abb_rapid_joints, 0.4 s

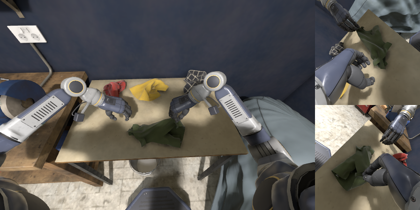R joints 44 53 -62 97 81 -94 -49, 431 -115 908, -1 -1 -100, -1 100 -1, 0, tips 14 43 124, 21 50 126, 5 52 126, -13 47 121, -28 49 109. L joints 56 72 -84 95 100 -71 -58, 455 153 903, 9 0 -100, -1 100 0, 38, tips 15 -20 124, 21 -74 125, 4 -73 125, -13 -74 122, -27 -76 109. Torso joints 545. Base. Head -3 50. Camera 110 -4 1402, 64 -4 -77, -5 -100 0
T_ROB_R: MoveAbsJ [44.4,52.5,-62.2,96.5,81.4,-93.8,-49.1], vmax, fine, tool0;
T_ROB_R: g_MoveTo 0.0;
T_ROB_R: Set_thumb [14.1,43.0,124.3];
T_ROB_R: Set_index [20.7,49.9,125.5];
T_ROB_R: Set_middle [4.6,51.6,125.7];
T_ROB_R: Set_ring [-12.9,47.4,121.2];
T_ROB_R: Set_little [-27.7,48.6,108.9];
T_ROB_L: MoveAbsJ [56.5,71.8,-84.4,94.7,100.0,-71.3,-58.1], vmax, fine, tool0;
T_ROB_L: g_MoveTo 38.0;
T_ROB_L: Set_thumb [15.0,-20.3,124.3];
T_ROB_L: Set_index [21.3,-73.6,125.2];
T_ROB_L: Set_middle [4.0,-73.0,125.3];
T_ROB_L: Set_ring [-12.6,-73.8,121.8];
T_ROB_L: Set_little [-27.3,-75.6,109.1];
Set_torso [544.9];
Set_base [0.0,0.0,0.0];
Set_head [-3.1,49.9];

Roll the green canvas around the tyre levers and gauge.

T_ROB_R: MoveAbsJ [41.6,54.4,-62.1,85.0,81.6,-90.8,-57.5], vmax, fine, tool0;
T_ROB_R: g_MoveTo 0.2;
T_ROB_R: Set_thumb [16.9,63.5,115.3];
T_ROB_R: Set_index [19.5,36.0,119.6];
T_ROB_R: Set_middle [4.9,44.5,121.9];
T_ROB_R: Set_ring [-12.9,48.1,121.6];
T_ROB_R: Set_little [-27.8,48.5,108.9];
T_ROB_L: MoveAbsJ [53.2,72.2,-83.1,89.7,100.5,-72.0,-60.0], vmax, fine, tool0;
T_ROB_L: g_MoveTo 38.1;
T_ROB_L: Set_thumb [15.2,-19.9,124.2];
T_ROB_L: Set_index [21.3,-73.7,125.1];
T_ROB_L: Set_middle [4.0,-73.2,125.3];
T_ROB_L: Set_ring [-12.6,-74.2,122.0];
T_ROB_L: Set_little [-27.5,-75.0,109.1];
Set_base [0.2,0.0,0.0];
